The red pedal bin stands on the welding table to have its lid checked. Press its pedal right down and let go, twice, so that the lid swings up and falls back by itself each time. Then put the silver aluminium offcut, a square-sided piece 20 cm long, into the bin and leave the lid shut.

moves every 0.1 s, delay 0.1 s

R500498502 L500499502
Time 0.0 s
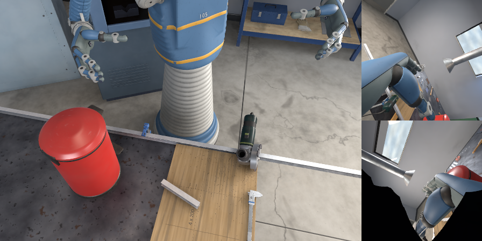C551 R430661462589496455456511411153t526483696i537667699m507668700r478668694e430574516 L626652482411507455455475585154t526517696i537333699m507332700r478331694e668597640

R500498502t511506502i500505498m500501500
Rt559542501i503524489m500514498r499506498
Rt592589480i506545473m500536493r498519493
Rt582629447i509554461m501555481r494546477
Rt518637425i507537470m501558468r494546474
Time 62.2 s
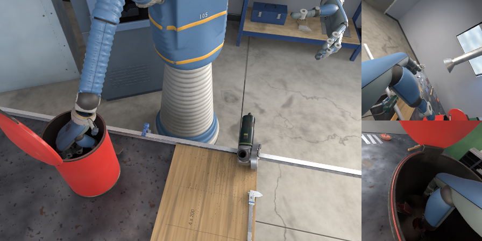C551 R394753401520598495404518477058t527517698i527631699m511570619r482565606e443604487 L626652482411507455455475585154t526517696i537333699m507332700r478331694e668597641

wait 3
R501497502
hold
hold
R501482502
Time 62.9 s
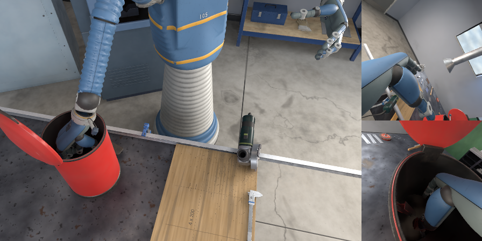C551 R395753401520598495404518477058t527517698i527631699m511570619r482565606e443604487 L626652482411507455455475585154t526517696i537333699m507332700r478331694e668597641

R500466502e494484510
R500446501499498501500
R499434502499497502500
R499427501497493505500
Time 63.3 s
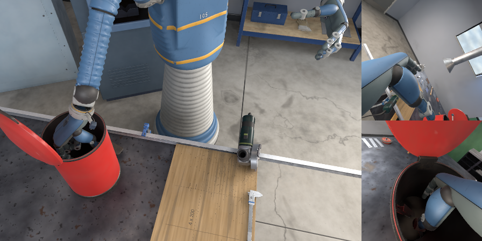C551 R395740401519598494405517475058t527517698i527631699m511570619r482565606e443594493 L626652482411507455455475585154t526517696i537333699m507332700r478331694e668597641

R500424501496490507500
R499423500494487510500
R499424499493485512500e525466531
R498424499492484513500
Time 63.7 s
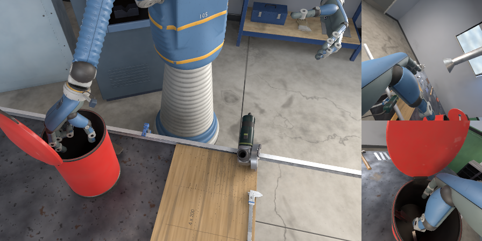C551 R394716400511599489408506462058t527517698i527631699m511570619r482565606e449581504 L626652483411507455455475585154t526517696i537333699m507332700r478331694e668597641

R497424499491484513500
R497424499491484513500
R496424499492485512500
R496425498493486511500
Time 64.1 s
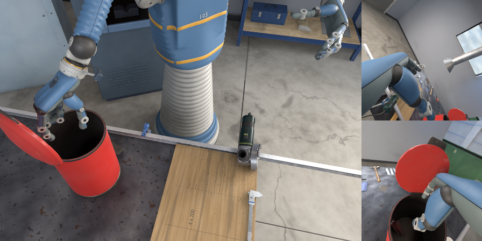C551 R392692398500598480416489446058t527517698i527631699m511570619r482565606e457570516 L626652483411507455455475586154t526517696i537333699m507332700r478331694e668597641

R494425496493487511500
R493425494493487510500e494481530
R492425494494488509500e487482530
R492425494494489509500e481483529
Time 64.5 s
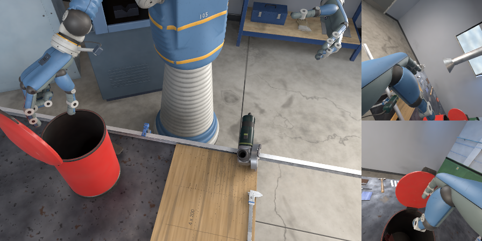C551 R390668396492596472428475436058t527517698i527631699m511570619r482565606e456563527 L626652482411507455455475585154t526517696i537333699m507332700r478331694e668597641

R491425493494490508500
R491426492494490508500
R489430489494490508500
R484444481495491507500
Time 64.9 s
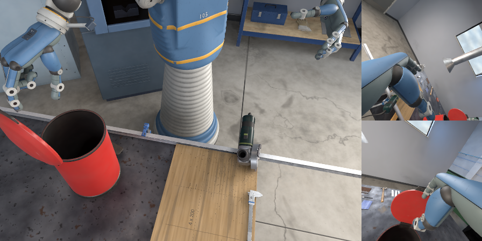C551 R386645392487593466438465430058t527517698i527631699m511570619r482565606e448557538 L626652483411507455455475585154t526517696i537333699m507332700r478331694e668597640

R479461471495493505500
R476484465
R477504465
R483520476
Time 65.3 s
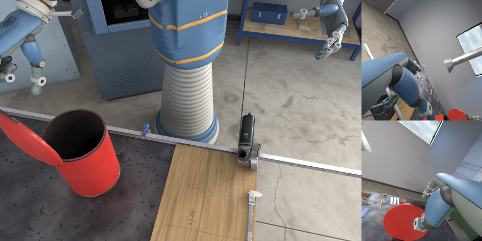C551 R379637382485592463444461427058t527517698i527632699m511570619r482565606e435561535 L626652482411507455454475585154t526517696i537333699m507332700r478331694e668597640

R492528489
R503528505 L502498504
R511524518
R518515530
